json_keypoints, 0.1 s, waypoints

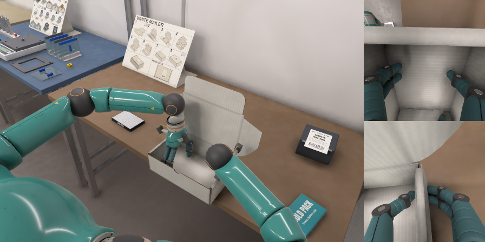R 556 -284 877, 57 0 -82, -16 -98 -10, 21, tips 0 -25 145, 12 12 143, -12 14 144. L 528 -107 870, -4 -12 -99, 99 -16 -2, 91, tips 0 55 146, 12 -53 147, -12 -54 146. Base. Camera -74 -439 1577, 70 38 -60, 48 -88 1
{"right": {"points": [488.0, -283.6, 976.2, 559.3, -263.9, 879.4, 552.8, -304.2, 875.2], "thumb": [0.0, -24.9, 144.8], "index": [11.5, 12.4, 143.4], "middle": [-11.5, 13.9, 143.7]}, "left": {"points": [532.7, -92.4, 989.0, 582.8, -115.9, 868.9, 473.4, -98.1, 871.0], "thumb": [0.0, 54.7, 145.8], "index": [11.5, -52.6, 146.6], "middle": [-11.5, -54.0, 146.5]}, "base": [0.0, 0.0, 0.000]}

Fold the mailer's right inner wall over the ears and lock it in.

{"right": {"points": [490.2, -288.1, 974.2, 559.6, -277.8, 876.0, 555.4, -302.8, 873.7], "thumb": [0.0, -0.6, 135.8], "index": [11.5, 5.4, 140.4], "middle": [-11.5, 6.9, 141.7]}, "left": {"points": [534.8, -91.1, 980.2, 582.2, -113.1, 859.4, 475.3, -95.6, 862.9], "thumb": [0.0, 52.7, 146.8], "index": [11.5, -52.6, 147.6], "middle": [-11.5, -54.6, 147.2]}, "base": [-0.1, -0.1, 0.000]}
